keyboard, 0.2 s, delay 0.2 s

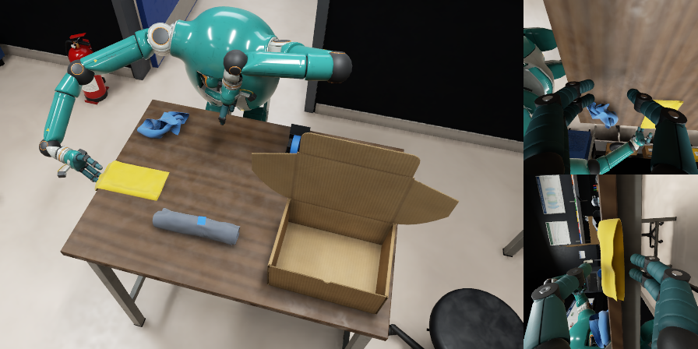R -559 1194 891, 89 5 -46, -4 100 3, 55, tips 0 -36 146, 12 36 147, -12 35 147. L -113 1012 1004, -18 98 9, -27 4 -96, 47, tips 0 32 146, 12 -31 147, -12 -31 147. Base. Camera 1184, 1 80 60, 100 -1 0

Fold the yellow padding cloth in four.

R> d5 s2
